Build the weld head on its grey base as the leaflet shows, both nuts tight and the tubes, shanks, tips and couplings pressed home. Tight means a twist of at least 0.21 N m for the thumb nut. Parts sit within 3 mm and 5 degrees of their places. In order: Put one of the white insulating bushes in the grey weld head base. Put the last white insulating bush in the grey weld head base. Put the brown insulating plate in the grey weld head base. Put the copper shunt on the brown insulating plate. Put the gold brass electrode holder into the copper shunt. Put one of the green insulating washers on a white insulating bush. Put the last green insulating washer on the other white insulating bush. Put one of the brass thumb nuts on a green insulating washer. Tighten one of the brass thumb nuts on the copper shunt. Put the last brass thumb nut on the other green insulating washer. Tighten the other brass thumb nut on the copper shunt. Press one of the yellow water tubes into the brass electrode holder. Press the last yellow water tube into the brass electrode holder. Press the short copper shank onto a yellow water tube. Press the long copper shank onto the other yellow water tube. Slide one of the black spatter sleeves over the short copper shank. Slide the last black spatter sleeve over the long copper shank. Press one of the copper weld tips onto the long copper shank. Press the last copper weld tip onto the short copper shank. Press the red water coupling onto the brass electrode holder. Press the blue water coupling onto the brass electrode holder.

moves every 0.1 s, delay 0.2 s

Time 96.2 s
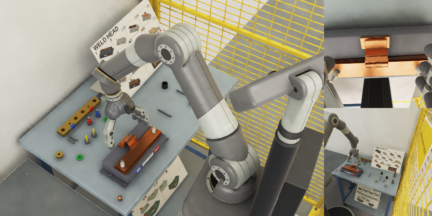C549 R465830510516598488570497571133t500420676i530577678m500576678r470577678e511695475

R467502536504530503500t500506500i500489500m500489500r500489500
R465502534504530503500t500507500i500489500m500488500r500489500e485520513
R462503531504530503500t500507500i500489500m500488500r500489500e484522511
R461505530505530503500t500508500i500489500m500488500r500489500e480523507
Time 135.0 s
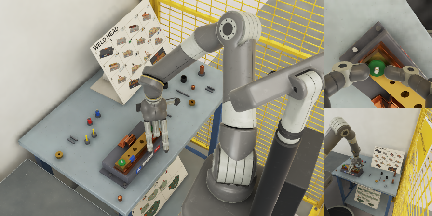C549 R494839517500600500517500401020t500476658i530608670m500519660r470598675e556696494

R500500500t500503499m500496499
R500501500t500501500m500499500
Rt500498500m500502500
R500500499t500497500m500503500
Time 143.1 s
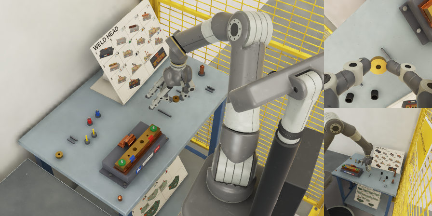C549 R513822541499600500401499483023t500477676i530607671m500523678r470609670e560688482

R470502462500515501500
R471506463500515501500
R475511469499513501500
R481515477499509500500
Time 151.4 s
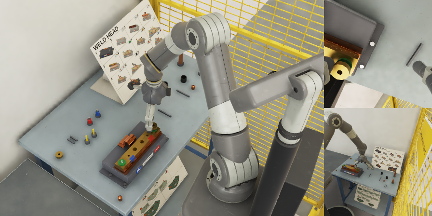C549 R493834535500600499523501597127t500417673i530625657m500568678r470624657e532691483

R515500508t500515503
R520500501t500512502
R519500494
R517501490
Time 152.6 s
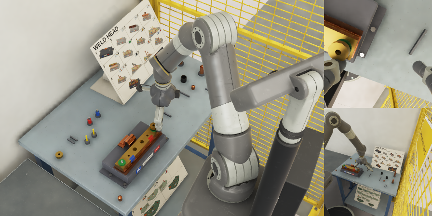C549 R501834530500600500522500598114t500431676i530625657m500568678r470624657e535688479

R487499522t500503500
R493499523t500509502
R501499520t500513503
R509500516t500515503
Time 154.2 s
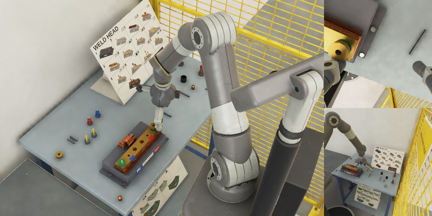C549 R501834530500600500522500598114t500431676i530625657m500568678r470624657e535688479

R498499503t500501500
Rt500503500
Rt500504500
R495499507t500505501
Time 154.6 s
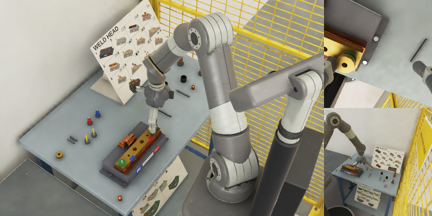C549 R497834530500600500523500597121t500424675i530625657m500568678r470624657e534689480

R490498515t500506501
R489498521t500508501
R493499524t500512502
R502499522t500516502
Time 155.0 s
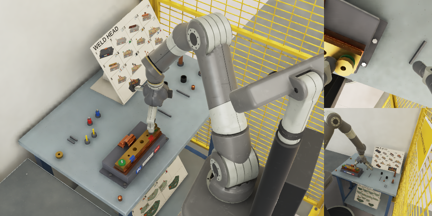C549 R494834533500600500523500597125t500420674i530625657m500568678r470624657e532690482

R509499516t500517502
R514500507t500514502
R516500500t500507501
R516500496t500501500
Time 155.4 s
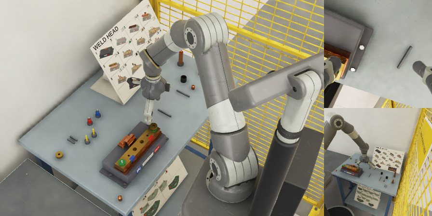C549 R495834540500600500524500597111t500434676i530625657m500568678r470624657e533692485

R516500492t500495500
R512500487t500492499
R507500483t500491499
R499500481t500490499
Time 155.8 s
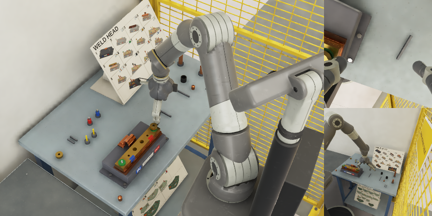C549 R502834538500600500524500597108t500436677i530625657m500568678r470624657e537689482

R491500482t500490499
R485500488t500490499
R480500497t500492498
R480500507
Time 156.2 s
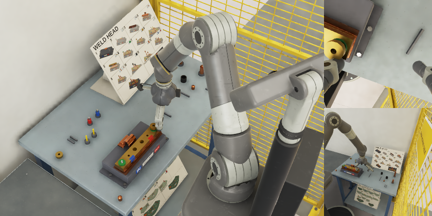C549 R502834531500600500523500597115t500430676i530625657m500568678r470624657e536688479

R483500515
R488499520t500504501
R493499523t500509502
R500499521t500513503
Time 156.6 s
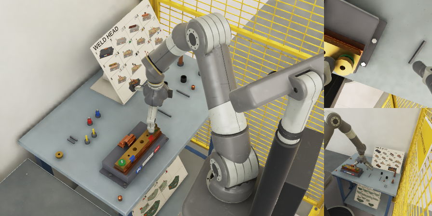C549 R494834533500600500523500597127t500418673i530625657m500568678r470624657e532691482

R508500516t500516503
R515500508t500515503
R519500501t500512502e511498502
R520500495
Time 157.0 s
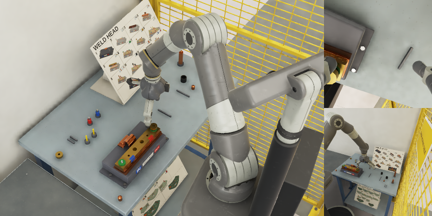C549 R494834540500600500525500597117t500428675i530625657m500568678r470624657e533692484

R518501490t500502500
R512500487t500499500
R506500483t500496499
R499500482t500494499
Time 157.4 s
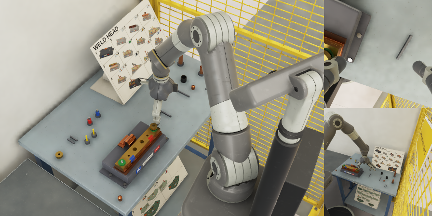C549 R502834538500600500524500597107t500438677i530625657m500568678r470624657e537690483

R492500482t500492499
R485500487t500488499
R479500494t500486499
R474500502t500482498
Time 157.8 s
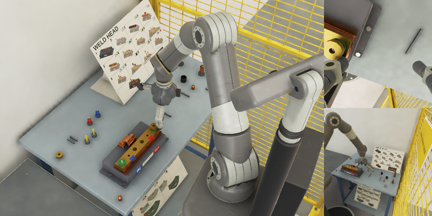C549 R503834531500600500523500597103t500441677i530625657m500568678r470624657e536688479

R469500510t500479497
R467500517t500478497
R467499521t500481497
R470498519t500487497
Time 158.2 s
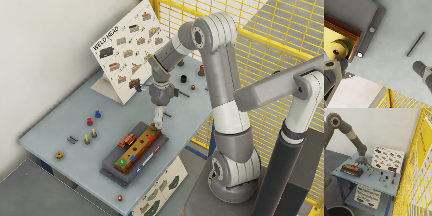C549 R502834533502600499516501599111t500433676i530625657m500568678r470624657e535690483

R495501497500501499500t500496499m500499500 B500500500
Rt500502500
R498501495t500502500
Rt500508501
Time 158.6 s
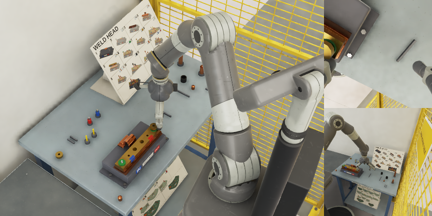C549 R501835535503600498504501600124t500421674i530625657m500568678r470624657e535691483

R498499503500507501500t500509502m500499500
R498499502t500511502
R498499502t500513502
R498499503t500513502
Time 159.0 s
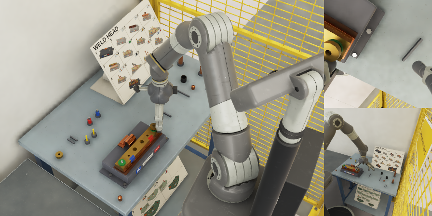C549 R501835535503600498510501599122t500422674i530625657m500567678r470624657e535691483

R498499502t500514502
R499499502t500513502
R499499501t500510501
R498496502t500507500m500492500
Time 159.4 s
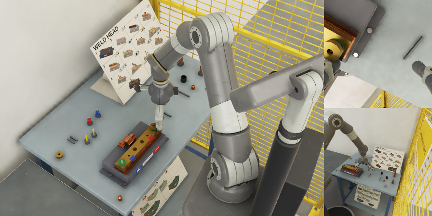C549 R502835534502600498512501599113t500431676i530625657m500567678r470624657e535690483

R498490502501502501500t500509500m500489500
R498484502t500509500m500489500
R499483501501501502500t500507500m500489500
R495488492t500505500m500488500
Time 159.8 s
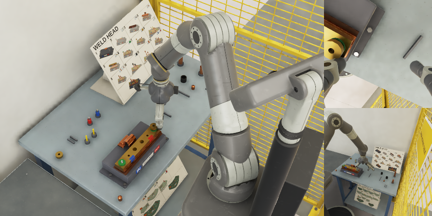C549 R502833534502600499513501599097t500439676i530625657m500559678r470624657e537688480

R489495477t500505500m500488500
R483499466t500506500m500488500
R482500463t500508500m500488500
R487500472500493500500t500511500m500488500
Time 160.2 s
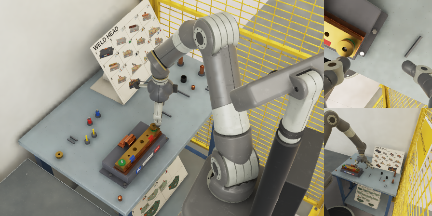C549 R497828525500600500514500599076t500445676i530625657m500544678r470624657e536685474

R494500488500481500500t500511500m500488500
R499500498500473500500t500512500m500494500
R501500501499470500500t500512500m500495500
R500506500499470500500t500512500e507504511
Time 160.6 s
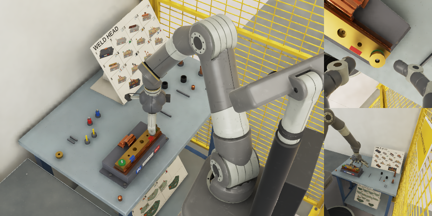C549 R493828518500600501494499600054t500455676i530625657m500532678r470624657e536683471

R499516500500470500500t500502499i500499501m500493499r500499501e504508517
R500517500500477500500t500503500i500500499m500499500r500501500
R500508500500490500500t500503499i500499500m500497499r500500501
Rt500505500i500501499m500502500r500501500
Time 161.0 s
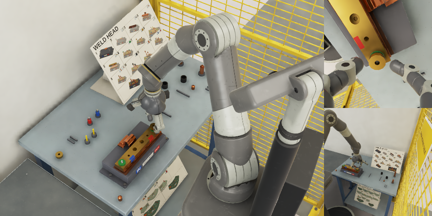C549 R493833518500600500450500587040t500465676i530624657m500527678r470624657e537686477

hold
Rt500502500
Rt500505500m500496500
Rt500505500
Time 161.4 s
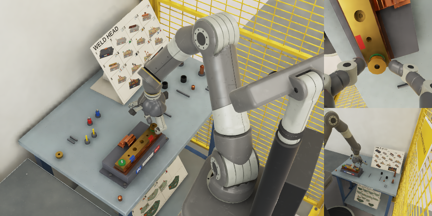C549 R493834518500600500446500584037t500468676i530625656m500528678r470625657e537686477

Rt500505500
Rt500505500m500496500
Rt500500499m500496500
Rt500499500m500496500
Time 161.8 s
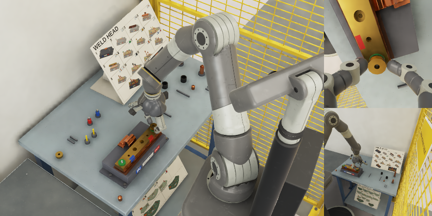C549 R494834518500600500446500584029t500472676i530625656m500524678r470624657e537686477

Rt500505499i500499501m500495499
Rt500516495i500495505m500481492r500497503
Rt500521493i500493506m500474489r500493506
Rt500514495i500493506m500482493r500490508
R500500500500510500500t500514495i500492506m500481492
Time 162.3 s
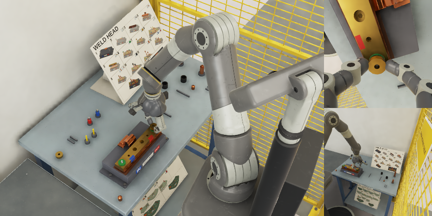C549 R494834518500600500446500584023t500474676i530622660m500521677r470622659e537686477

R501501500500527500500t500517494i500492506m500477490r500492506
R501501499500539500500t500516494i500492506m500478491r500492505
R501501499500543500500t500513496i500492505m500483494r500492505
R501501500500543500500t500515495i500492505m500478491r500492505
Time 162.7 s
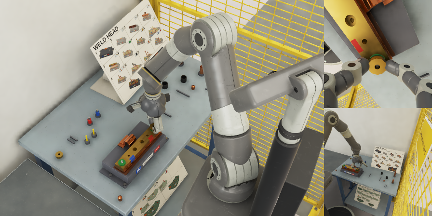C549 R494834518500600500479500598023t500475675i530613667m500521677r470612667e535686475

R501500500500543500500t500517494i500492505m500474489r500492505
R501501499500543500500t500520493i500492505m500471487r500492505
R501501499500544500500t500523491m500467484r500494503
R501500499500544500500t500525490i500497502m500464482e492500495
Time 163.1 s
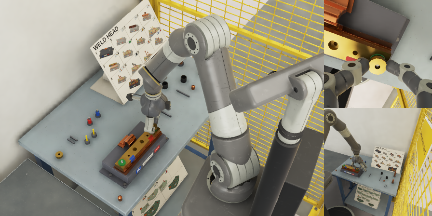C549 R494834518500600500544500590024t500475676i530603673m500521677r470602673e530685472

R501501500500544500500i500499500
R499500502501543500500r500497501
R498500503500543500500
R499500501500544500500t500522491i500498501m500469485r500496501
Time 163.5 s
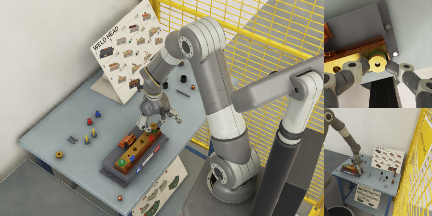C549 R494834517500600500591500542021t500476675i530600675m500520677r470598675e526685469

R500500501501544500500t500523490i500496501m500467484
R500500501500543500500t500522491i500496502m500469485r500498501
R500500501500544500500t500523490i500497501m500467484
R500500501500534500500t500524490i500498501m500465483e494501495
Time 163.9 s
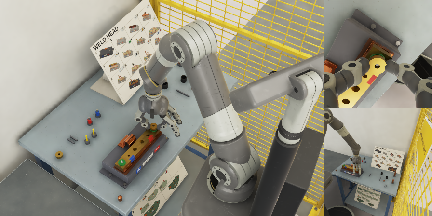C549 R494834517500600500597500477022t500476675i530596676m500520677r470594676e521685465

R501500500500516500500
hold
hold
Rt500518493m500473488
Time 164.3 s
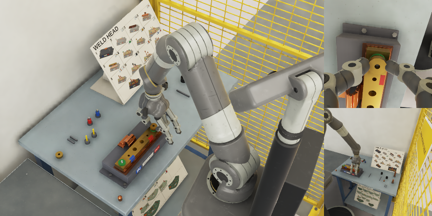C549 R494834517500600500586500449022t500475675i530595676m500520677r470594677e519686464

Rt500506498m500490497
Rt500499500m500501500
Rt500498500m500502500
Rt500497500m500503500
Rt500497500m500504500
Rt500496500i500515492m500506501r500515492
Rt500496500i500517491r500517491
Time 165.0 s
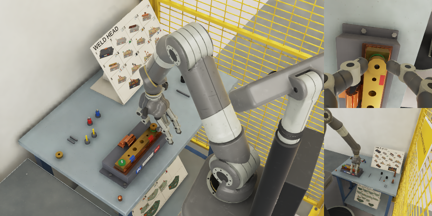C549 R494834518500600500586500448029t500472676i530595676m500523677r470594677e519686464

Rt500498500i500521487r500517491
Ri500516489r500516489
Ri500513490r500514489
Ri500509493r500511491
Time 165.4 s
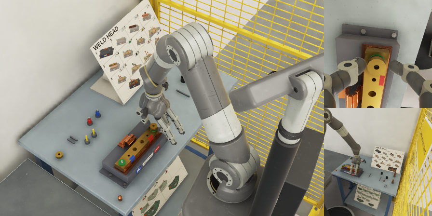C549 R494834518500600500585500448037t500468676i530613666m500528678r470611668e519686464

Rr500507494
hold
Ri500501499
R500500500500497500500
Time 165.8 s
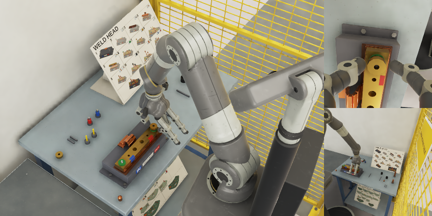C549 R494834518500600500585500448037t500468676i530624657m500528678r470624658e519686464

R500500500500481500500
R500500501500465500500
R500499500500458500500i500502498
R500499500500456500500
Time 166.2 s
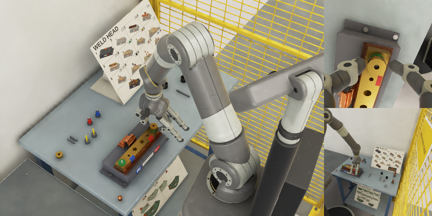C549 R494834518500600500597500474037t500468676i530623658m500528678r470624657e521686465

R500500500500456500500
R499500500500457500500
R499500500500457500500e513499510
R500500500500460500500
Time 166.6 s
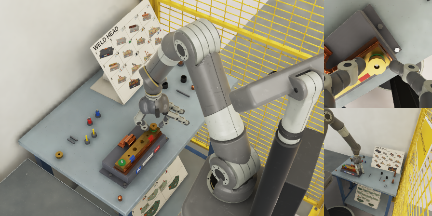C549 R494834518500600500591500542037t500468676i530623659m500528678r470624657e525685468

R501500500499476500500
hold
R499500500500500501500
R500500500
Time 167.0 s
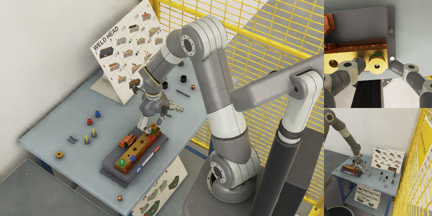C549 R494834518500600500568500573037t500468676i530623659m500528678r470624657e529685471

R501500500500500500500
hold
Rt500504500i500502498m500496500
Rt500505500m500495500
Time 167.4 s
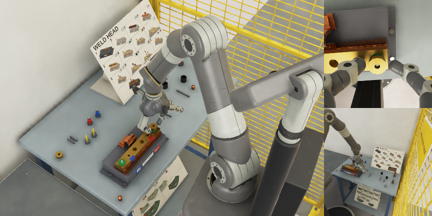C549 R494834518500600500568500573037t500468676i530623659m500528678r470624657e529685471

Rt500505500m500495500
Rt500505500m500495500
Rt500501500m500495500
Rm500499500
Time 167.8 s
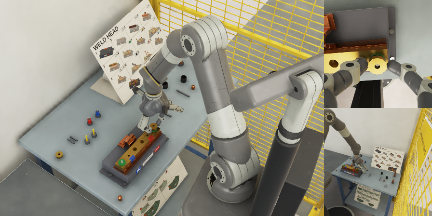C549 R494834518500600500568500573028t500473676i530622659m500524678r470624657e529685471

Rt500510497i500501499m500486495r500497503
Rt500520493i500497502m500472488r500493506
R500500500500503500500t500527489i500493505m500463481
R500499500500519500500t500525489i500492506r500492506
R499499500500537500500t500526489i500494504m500463481r500492506
R499499501500544500500i500498502m500464482r500492506
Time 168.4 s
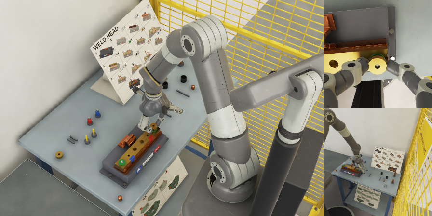C549 R494834518500600500573500569023t500475676i530614666m500521677r470618662e528685470

R500499500500545500500r500492505
R501499499500545500500i500502499r500492505
R501500499500545500500r500492505
R500500499500546500500r500492505
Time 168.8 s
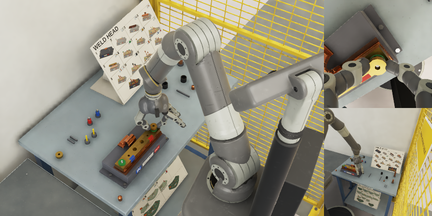C549 R494834518500600500600500501022t500476675i530609670m500521677r470608670e523685467

R500500499500543500500r500492504e491501493
R501500501500527500500
hold
Rr500496501
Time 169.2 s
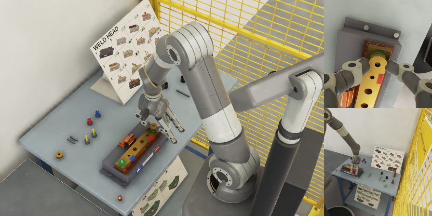C549 R493834516500600500586500449021t500476675i530607671m500520677r470599674e519686464

hold
Rt500519493i500501500m500473488r500498501
Rt500507498m500490497r500502500
Rt500499500m500501500r500503499
